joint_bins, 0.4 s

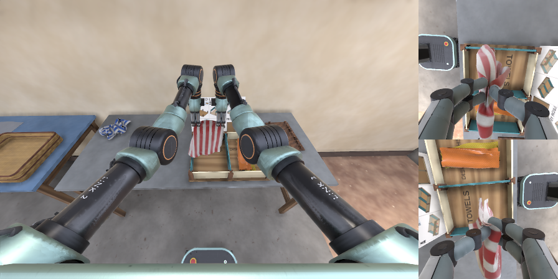R joints 71 -18 33 -6 -107 -164, 664 -57 369, -3 0 -100, -100 2 3, 0, tips 0 -5 142, 12 8 145, -12 8 144. L joints 70 -17 35 -5 -107 -165, 664 61 369, -3 0 -100, 100 1 -3, 1, tips 0 9 143, 12 -9 145, -12 -9 144. Torso joints 856. Base. Head 0 48. Camera 132 -2 836, 67 0 -74, 0 -100 0

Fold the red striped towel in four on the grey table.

128 128 128 128 128 128 0 128 128 128 128 128 128 128 128 128 128 128 129 128 128 128 0 128 128 128 128 128 128 128 128 128 128 127 102 131 128 128
